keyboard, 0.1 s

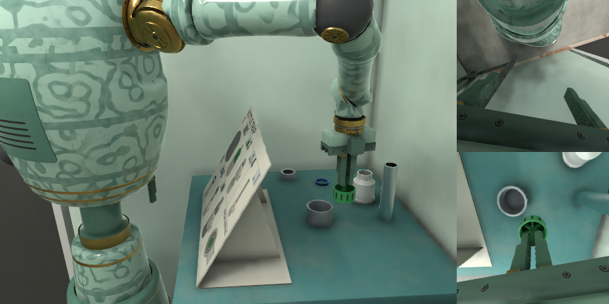R 256 398 817, 0 100 -1, 98 0 21, 9. L -303 541 1060, 0 100 0, -86 1 50, 110. Base. Camera 537, -2 36 93, 100 4 0

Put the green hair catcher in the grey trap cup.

R> a13 f6 w11 x9
